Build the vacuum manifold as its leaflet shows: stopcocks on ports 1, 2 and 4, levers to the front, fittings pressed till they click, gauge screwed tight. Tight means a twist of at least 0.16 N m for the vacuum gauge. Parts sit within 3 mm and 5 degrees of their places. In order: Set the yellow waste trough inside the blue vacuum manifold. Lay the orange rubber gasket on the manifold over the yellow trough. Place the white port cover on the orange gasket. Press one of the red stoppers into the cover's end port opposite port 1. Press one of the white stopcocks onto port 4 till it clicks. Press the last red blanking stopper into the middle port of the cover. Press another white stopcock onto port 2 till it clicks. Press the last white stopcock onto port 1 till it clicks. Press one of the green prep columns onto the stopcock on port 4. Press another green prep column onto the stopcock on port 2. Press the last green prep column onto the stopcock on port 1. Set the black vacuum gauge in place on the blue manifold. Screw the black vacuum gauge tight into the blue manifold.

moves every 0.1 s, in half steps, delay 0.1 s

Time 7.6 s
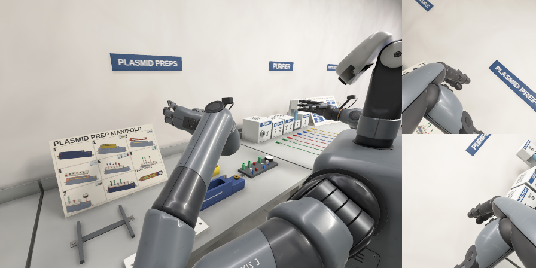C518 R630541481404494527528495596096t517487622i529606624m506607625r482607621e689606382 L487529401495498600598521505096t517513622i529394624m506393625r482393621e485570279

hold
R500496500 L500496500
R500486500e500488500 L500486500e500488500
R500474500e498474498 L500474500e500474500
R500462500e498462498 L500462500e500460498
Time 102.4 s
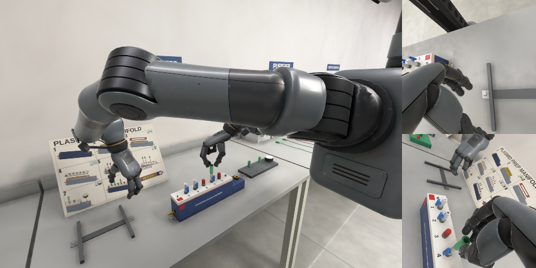C518 R510580407493600496400493507019t517530623i525568625m506564624r487542559e622550437 L429593384461590522416456531072t517498624i528409625m506409625r487459567e475506321

R530472531511500522500t500498501i500498500m500501501r500499505
R549488550519502535500m500498500r500500503
R570508570526502540500
R582522582528502539500r500500501
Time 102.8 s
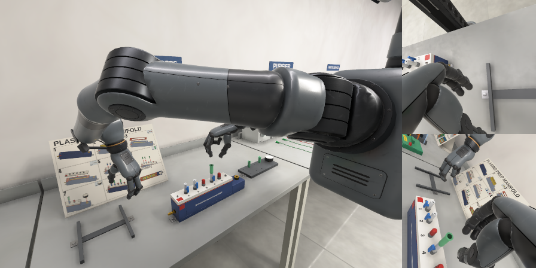C518 R516575416475596507404474506023t517527624i525566625m506567625r487540566e641555438 L429593384462590522415456531072t517498624i528409625m506409625r487459567e475506321

R585536588523502522500
R583544590517502505500
R579548593512502498500e592470492
R577552593509502493500e578458496
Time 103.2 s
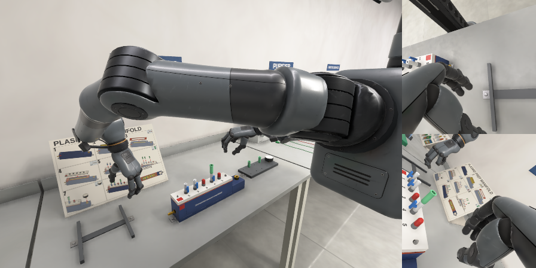C518 R534582436462590523408461502023t517527624i525566625m506566624r487540566e666555434 L430593384462590522416456531072t517498624i528409625m506409625r487459567e475506321

R575554591502502484500
R571554588494502477500 L500498498
R562550583485502469500
R552546571477502466500
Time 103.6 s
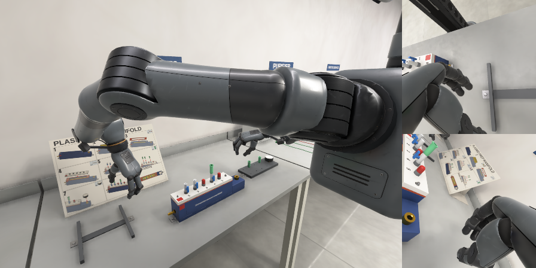C518 R551594455474594522404473503023t517527624i525566625m506566624r487540566e674540437 L430593384461590522416456531072t517498624i528409625m506409625r487459567e475506321

R543540561473502467500 L498502502
R538538553474500472500
R530536539481500481500
R522532526488500488500
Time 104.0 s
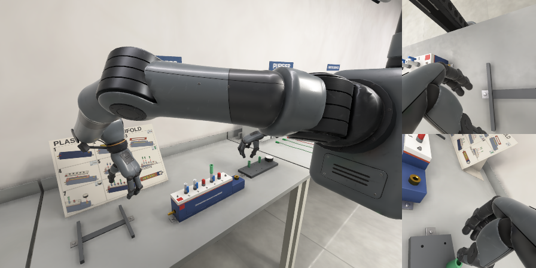C518 R560603467495600504400495506023t517527624i525566625m506566624r487540566e668529442 L429593384461590522416456531072t517498624i528409625m506409625r487459567e475506321

R514520512 L502498500
R506506503498500498500
hold
L500500498
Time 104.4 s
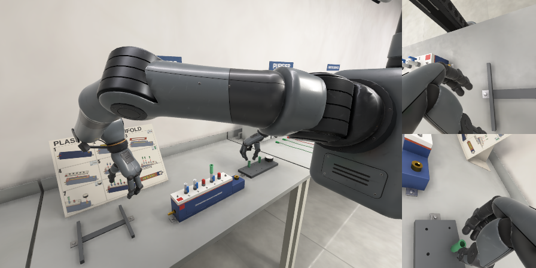C518 R563607470499600500400499506023t517527624i525566625m506566624r487540566e667529443 L429593384461590522416456531072t517498624i528409625m506409625r487459567e475506321

R498504500t500504500i500497500m500498500
R498516500t500506500i499495500m500495500
R500528498t500506500i499494500
R500532498t500506500i499494500m500495500
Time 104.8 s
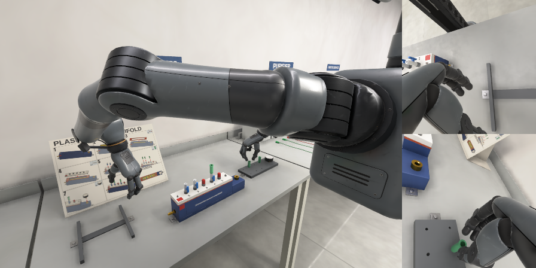C518 R562609470499600500400499507015t517531624i525563625m506563624r487540566e666531443 L429593384461590522416456531072t517498624i528409625m506409625r487459567e475506321

R500526500t500506500i499494500m500495500
R500516500t500502499i500499499m500499500
Rt501508497i500497498m500498498r500500499
Rt502515494i500494497m500495497r500500497
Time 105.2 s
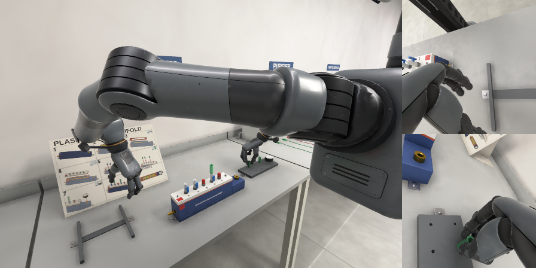C518 R562613469499600500400499507008t517535624i524558625m506559624r487540566e666533443 L429593384461590522416456531072t517498624i528409625m506409625r487459567e475506321

Rt502519492i499491497m500492496
R500496500t502517494r500500497
R500476500i499491497m500491496r500500497
R498452498
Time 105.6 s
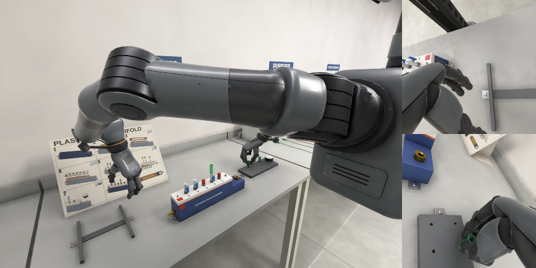C518 R562613469499600500400499507003t517539622i524557624m506560624r487540563e666532443 L429593384461590522416456531072t517498624i528409625m506409625r487459567e475506321

R488432486505500505500r500500497
R476422470512500512500r500500497
R461422451521500521500
R449426435528500531500r500501498
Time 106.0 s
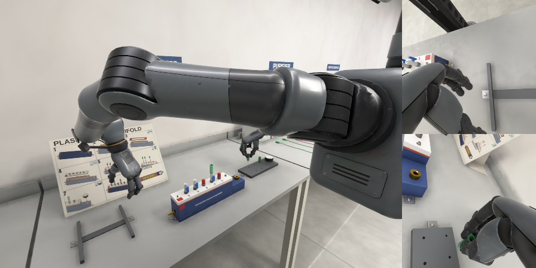C518 R559598465493600507400493507003t517539623i524557624m506559624r487540559e671529441 L429593384462590522416456531072t517498624i528409625m506409625r487459567e475506321

R439432424527500537500
R432438417521498536500
R424446413512498530500t501515494r500501499
R419450412503498523500
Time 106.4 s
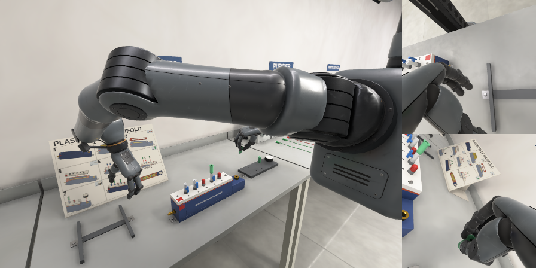C518 R545583449470592524405468503003t517539623i524557624m506559624r487541558e670544438 L430593384461590522416456531072t517498624i528409625m506409625r487459567e475506321

R415456412496498514500e424550504
R413462408493498509500e410538506
R413468408491496507500
R415472408489496504500
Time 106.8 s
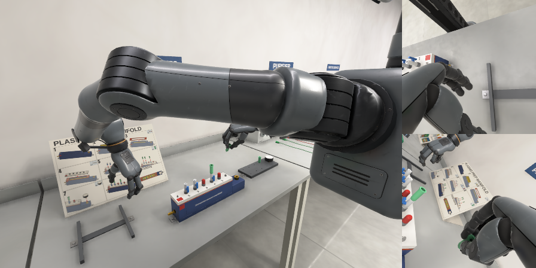C518 R526574430461590520409459503003t517539623i524557624m506559624r487542557e651553439 L429593384461590522416456531072t517498624i528409625m506409625r487459567e475506321

R413480408487498494500
R413488410483498479500
R412496413481498465500
R417508420482500457500
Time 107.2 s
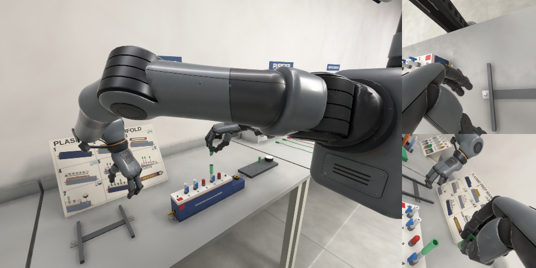C518 R507571410469595509405469505003t517539623i524557624m506559624r487542557e623551437 L430593384461590522416456531072t517498624i528409625m506409625r487459567e475506321

R432522433488500458500e376448466
R447532447491500466500e405460463
R469542467495500481500
R486544484 L502498502
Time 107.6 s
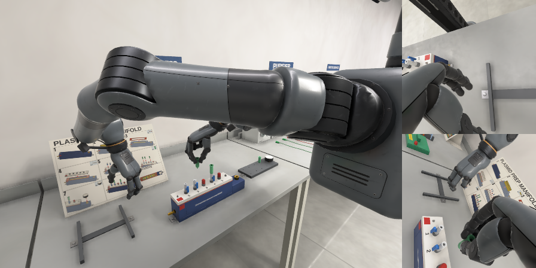C518 R494577396498600500400498507003t517539623i524557624m506559624r487542557e601543430 L429593384461590522416456531072t517498624i528409625m506409625r487459567e475506321

R497530495500500500500
hold
hold
R500500500
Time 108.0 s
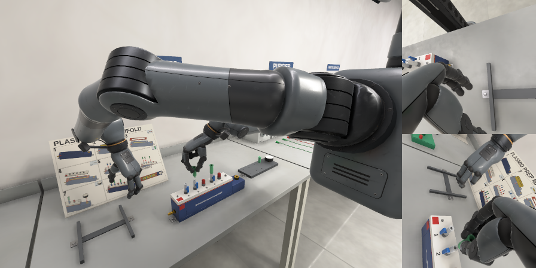C518 R493582395499600500400499507003t517539623i524557624m506559624r487542557e601545428 L429593384461590522416456531072t517498624i528409625m506409625r487459567e475506321

R500502498500500502500 L500500498
R500508498497500506500
R502512498496500512500
R504512501
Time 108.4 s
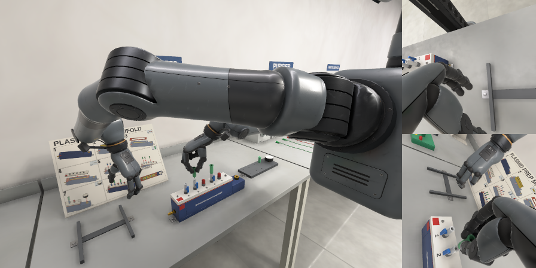C518 R492583395496600499400496507003t517539623i524557624m506559624r487542557e603547429 L429593384462590522416456531072t517498624i528409625m506409625r487459567e475506321

R502510500
R500510498
R500512498
R500510500
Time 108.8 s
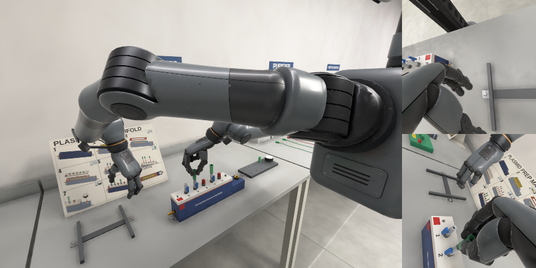C518 R493585395493600498400493507003t517539623i524557624m506559624r487542557e604549428 L429593384461590522416456531072t517498624i528409625m506409625r487459567e475506321

R500508500
hold
hold
hold
